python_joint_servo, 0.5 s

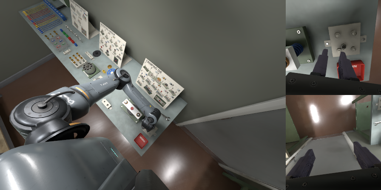R joints 4 137 -4 108 -74 44 112, 355 -504 611, 0 0 -100, 0 100 0, 94. L joints 55 18 -107 101 -68 -38 -28, 258 51 93, 0 0 -100, -32 -95 0, 28. Torso joints 683. Base. Head 45 69. Camera 200 39 930, 26 26 -93, 71 -71 0
right.servo_j([0.070, 2.384, -0.066, 1.891, -1.283, 0.768, 1.950])
right.gripper.move(0.094)
left.servo_j([0.953, 0.318, -1.868, 1.768, -1.186, -0.669, -0.490])
left.gripper.move(0.028)
torso.move(0.683)
base.move(0.000, 0.000, 0.000)
head.move(0.784, 1.200)

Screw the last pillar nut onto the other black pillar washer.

right.servo_j([0.071, 2.383, -0.066, 1.891, -1.283, 0.768, 1.950])
left.servo_j([0.869, 0.225, -1.846, 1.600, -1.127, -0.694, -0.379])
head.move(0.781, 1.200)
